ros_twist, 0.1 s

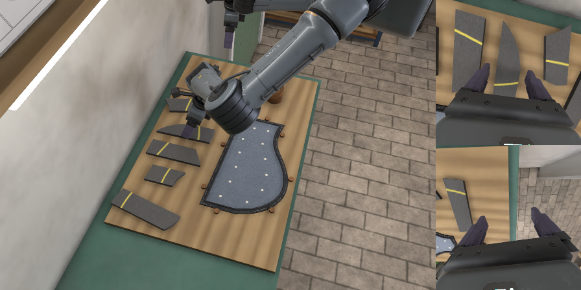R 502 -92 136, 3 3 -100, 40 -92 -2, 94. L 427 292 54, 32 9 -94, 27 -96 0, 76. Base. Camera -109 1064 1111, 31 -55 -78, -86 -51 3

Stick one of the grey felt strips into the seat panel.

right_twist: {linear: {x: 0.000, y: 0.000, z: 0.000}, angular: {x: 0.00, y: 0.00, z: 0.00}}
right_gripper: {position: 0.094}
left_twist: {linear: {x: 0.002, y: -0.005, z: -0.021}, angular: {x: 0.00, y: 0.00, z: 0.05}}
left_gripper: {position: 0.076}
cmd_vel: {linear: {x: 0.000, y: 0.000}, angular: {z: 0.00}}
